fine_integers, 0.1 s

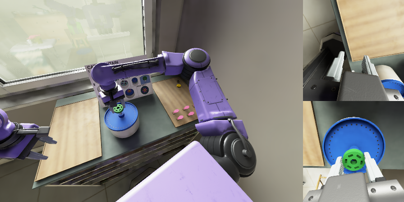R 478 -62 179, -1 0 -100, 2 -100 0, 50. L 420 240 197, 0 0 -100, 83 -55 0, 44. Base. Head -32 50. Camera 115 -41 612, 54 -35 -77, -54 -84 0
47801,-6177,17893,31397,320,-79,5016,42012,23992,19731,27691,14837,23,4432,0,0,0,-5672,8735

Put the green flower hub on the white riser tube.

47306,-6182,17436,31393,342,-150,4027,42029,23973,19729,27695,14838,27,4432,1,0,-2,-5661,8736
